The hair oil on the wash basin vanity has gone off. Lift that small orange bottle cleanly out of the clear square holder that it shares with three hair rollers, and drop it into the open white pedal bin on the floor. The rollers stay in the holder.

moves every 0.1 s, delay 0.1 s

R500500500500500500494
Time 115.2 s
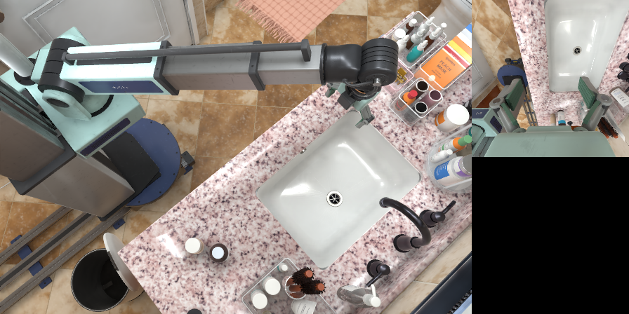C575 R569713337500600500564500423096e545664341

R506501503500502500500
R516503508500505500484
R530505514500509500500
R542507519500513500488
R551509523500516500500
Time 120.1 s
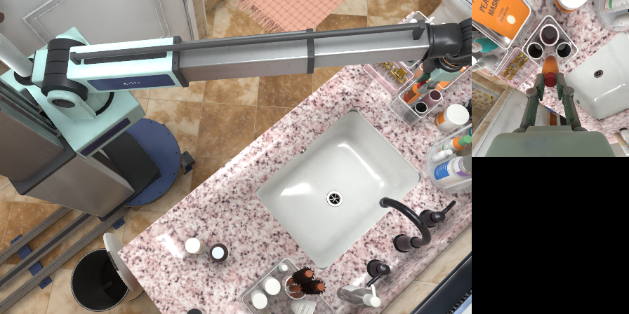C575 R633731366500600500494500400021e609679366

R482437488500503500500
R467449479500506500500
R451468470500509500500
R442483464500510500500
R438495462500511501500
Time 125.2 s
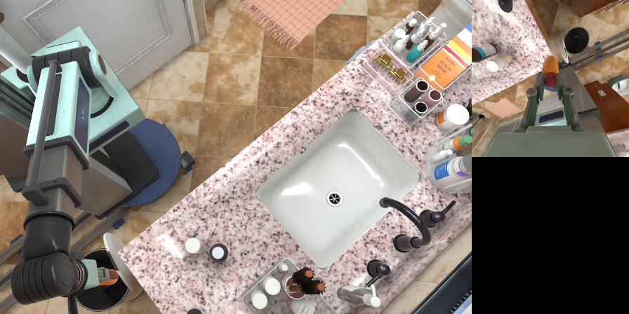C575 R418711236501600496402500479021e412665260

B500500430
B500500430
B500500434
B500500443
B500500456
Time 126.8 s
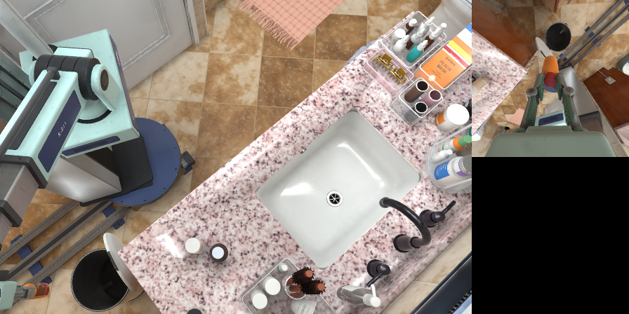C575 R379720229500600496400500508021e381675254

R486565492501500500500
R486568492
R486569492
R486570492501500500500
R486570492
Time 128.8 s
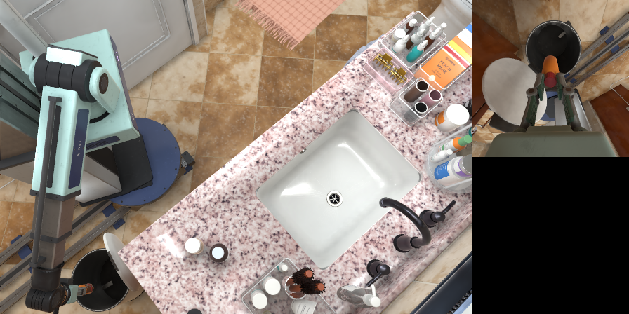C575 R364841220500600500400500508021e368773242

R500570501
R500568500
R500564500
R500555500
R500546500
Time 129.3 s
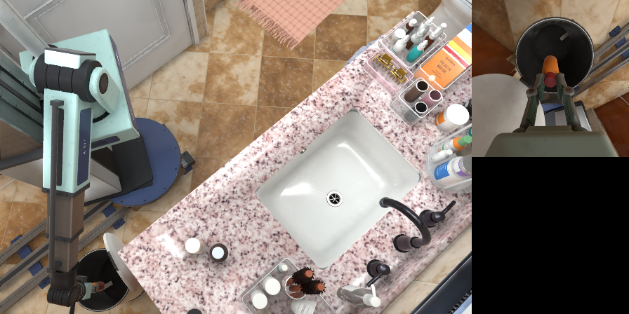C575 R364868220500600499400500508021e368798241

R500534501
R500525500
R500514501
R500506500
hold
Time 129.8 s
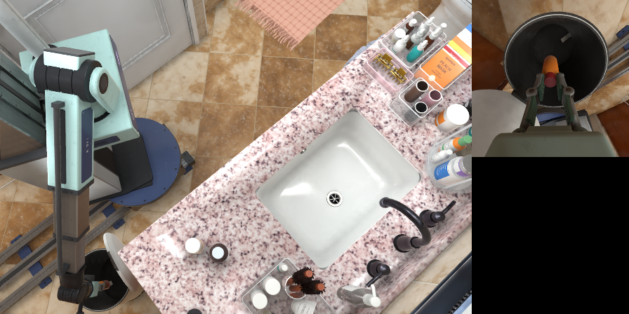C575 R364879220500600500400500508021e368807240

hold
R500500500500500500528
hold
hold
hold
hold
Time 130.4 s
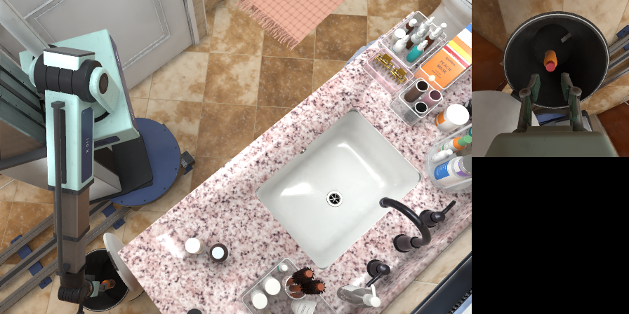C575 R364879220500600500400500508050e368807240

hold
R500498500500500500540
R500490500500500500540
R500478500500500500535
R500461500
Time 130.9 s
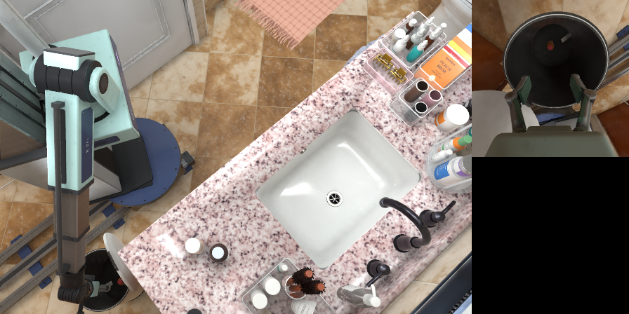C575 R364877220500600500400500508095e368805240

R500448500
R501438500
R501433500
R500434500
R500439500
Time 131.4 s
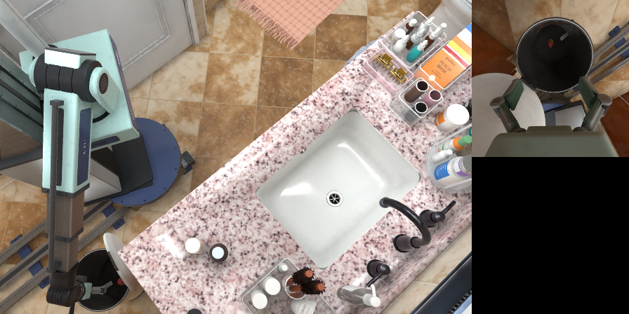C575 R364851220500600499400500508096e368783242

R500451500
R500464500
R500479500
hold
hold
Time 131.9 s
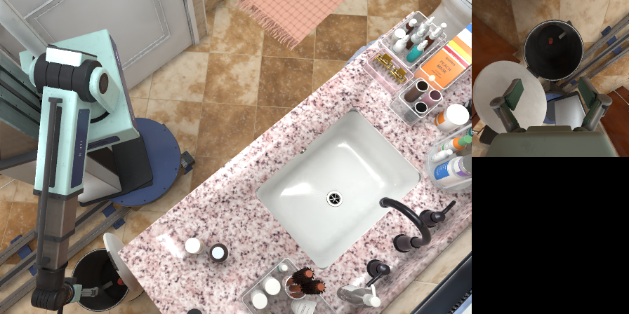C575 R364837220500600499400500508096e368770243

hold
hold
hold
hold
hold
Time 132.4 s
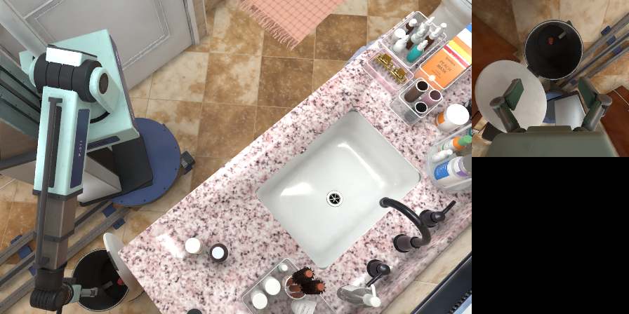C575 R364837220500600500400500508096e368770243

hold
hold
hold
hold
hold
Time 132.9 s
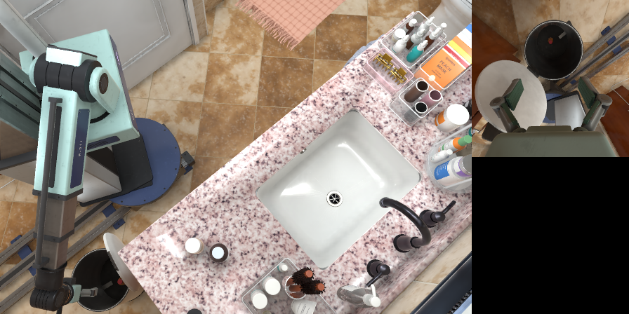C575 R364837220500600500400500508096e368770243

done
